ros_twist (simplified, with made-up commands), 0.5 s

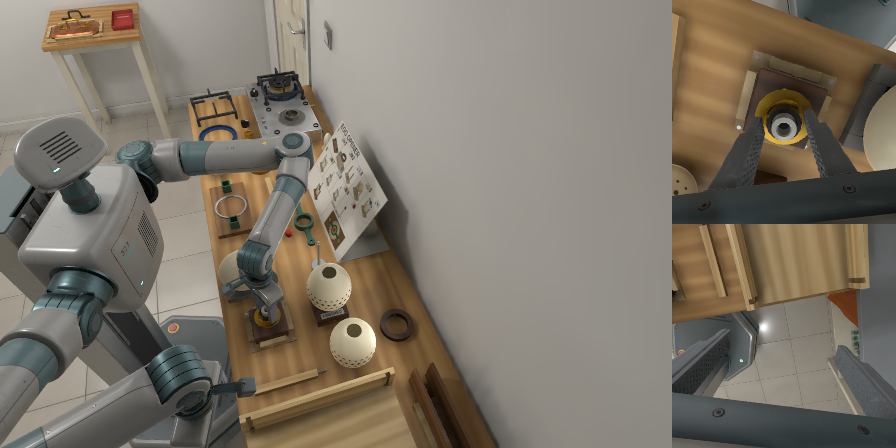R 409 -429 324, 0 0 -100, 0 -100 0, 128. L 431 -57 94, 0 0 -100, -71 70 0, 50. Base. Camera 619 -641 1166, 0 65 -76, 100 2 2

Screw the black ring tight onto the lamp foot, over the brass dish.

right_twist: {linear: {x: 0.000, y: 0.000, z: 0.000}, angular: {x: 0.00, y: 0.00, z: 0.00}}
right_gripper: {position: 0.128}
left_twist: {linear: {x: 0.000, y: 0.000, z: -0.001}, angular: {x: -0.01, y: 0.00, z: -0.51}}
left_gripper: {position: 0.034}
cmd_vel: {linear: {x: 0.000, y: 0.000}, angular: {z: 0.000}}
